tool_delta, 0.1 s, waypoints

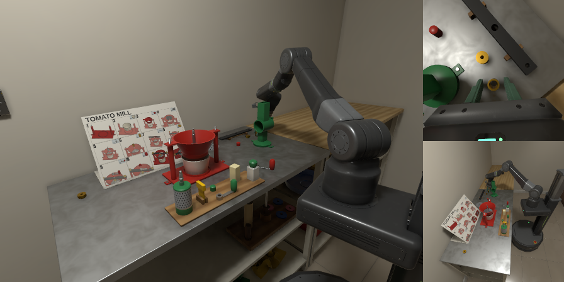R 259 454 1285, -39 92 -2, -6 0 100, 46. Base. Camera 475, -2 36 93, 100 4 0

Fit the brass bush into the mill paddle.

R500500500499500501460 B500499500
